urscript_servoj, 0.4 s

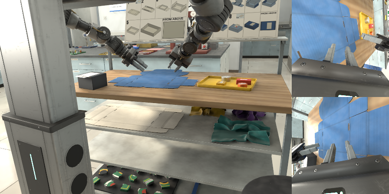R joints 52 16 -68 55 -34 -2 -87, 670 -35 92, 38 65 -65, 32 -76 -57, 30. L joints 58 31 -93 69 -19 6 -72, 638 129 90, 37 -66 -65, -33 -75 57, 30. Torso joints 888. Base. Camera -507 -583 331, 81 50 -29, 51 -86 -5
servoj([0.8993, 0.2723, -1.1951, 0.9535, -0.5884, -0.0277, -1.5261]) # right
rq_move(186) # right
servoj([1.0199, 0.5427, -1.6173, 1.2089, -0.3275, 0.1131, -1.2595]) # left
rq_move(185) # left
set_torso([0.888])
set_base([0.000, 0.000, 0.0000])

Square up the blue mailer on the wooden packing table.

servoj([0.9007, 0.2798, -1.1890, 0.9757, -0.5957, -0.0414, -1.5182]) # right
servoj([1.0260, 0.5504, -1.6172, 1.2276, -0.3313, 0.1036, -1.2528]) # left
set_torso([0.844])
set_base([0.000, 0.000, -0.0001])
